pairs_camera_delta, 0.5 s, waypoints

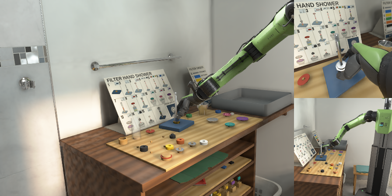R 149 83 1290, -55 82 12, -10 -21 97, 34, tips 15 13 124, 15 80 125, 6 44 73, -10 40 66. Base. Camera 427, -6 -98 -21

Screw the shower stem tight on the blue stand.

position x=-2 y=+1 z=+1 rotation rx=+3.1 ry=-37.7 rz=-20.1 grip=+1 thumb thumb_x=+0 thumb_y=+0 thumb_z=+0 index index_x=+0 index_y=+2 index_z=+0 middle middle_x=+0 middle_y=+0 middle_z=+0 ring ring_x=+0 ring_y=+0 ring_z=+0 | base forward=+0 left=+0 turn_left=+0.0
